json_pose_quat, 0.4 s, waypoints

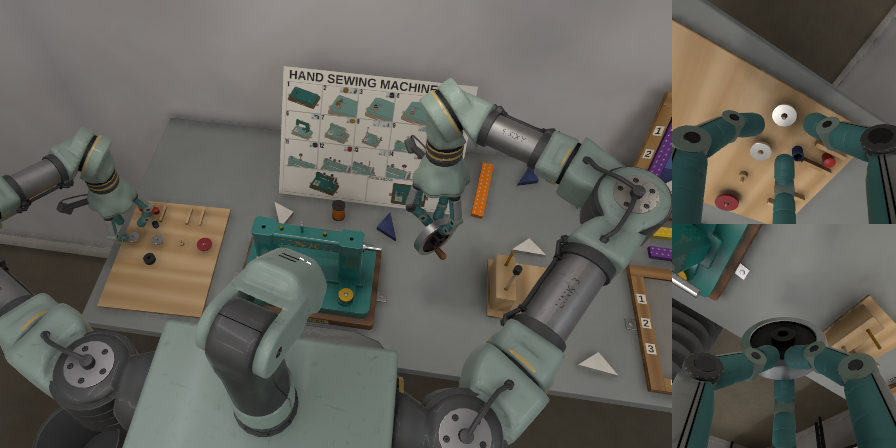R 453 -201 236, -17 -8 -98, 15 -99 6, 13, tips 0 -13 144, 10 4 143, -17 10 147. L 465 444 63, 0 0 -100, 47 88 0, 37, tips 0 26 146, 23 -13 146, -23 -13 147. Base. Camera -129 -91 1047, 56 7 -83, 14 -99 1
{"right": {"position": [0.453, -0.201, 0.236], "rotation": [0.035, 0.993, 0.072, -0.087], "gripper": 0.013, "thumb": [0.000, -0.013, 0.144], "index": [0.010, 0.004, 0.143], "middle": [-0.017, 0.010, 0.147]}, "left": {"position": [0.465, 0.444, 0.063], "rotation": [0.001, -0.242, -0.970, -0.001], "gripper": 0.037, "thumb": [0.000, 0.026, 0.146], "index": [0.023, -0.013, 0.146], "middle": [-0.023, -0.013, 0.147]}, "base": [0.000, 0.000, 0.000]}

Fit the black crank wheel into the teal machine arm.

{"right": {"position": [0.436, -0.162, 0.225], "rotation": [0.052, 0.942, 0.327, -0.061], "gripper": 0.000, "thumb": [0.000, -0.010, 0.143], "index": [0.002, 0.007, 0.141], "middle": [-0.002, 0.002, 0.138]}, "left": {"position": [0.465, 0.444, 0.062], "index": [0.022, -0.014, 0.146]}}
